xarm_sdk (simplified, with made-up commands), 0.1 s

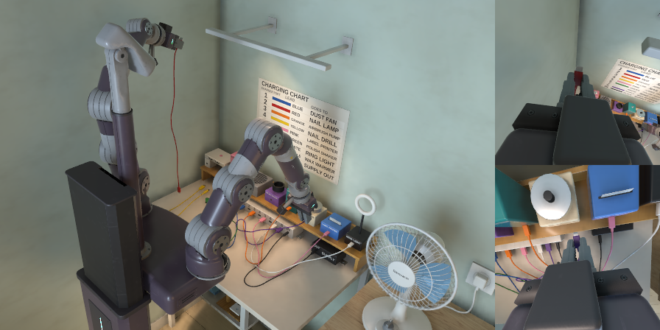R 519 -207 135, 37 1 -93, 0 -100 -1, 11. L 379 317 675, 87 27 -42, 25 -96 -11, 15. Base. Camera -642 -956 1154, 64 57 -51, 69 -73 4
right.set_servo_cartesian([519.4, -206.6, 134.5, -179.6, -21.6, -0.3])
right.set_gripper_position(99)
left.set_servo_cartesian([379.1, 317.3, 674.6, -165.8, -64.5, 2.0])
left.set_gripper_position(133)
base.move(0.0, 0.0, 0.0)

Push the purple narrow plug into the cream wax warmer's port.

right.set_servo_cartesian([525.9, -219.1, 133.1, -180.1, -21.8, -0.5])
right.set_gripper_position(1)
left.set_servo_cartesian([379.0, 317.4, 674.7, -165.9, -64.5, 2.1])
left.set_gripper_position(0)
base.move(0.1, 0.0, 0.0)
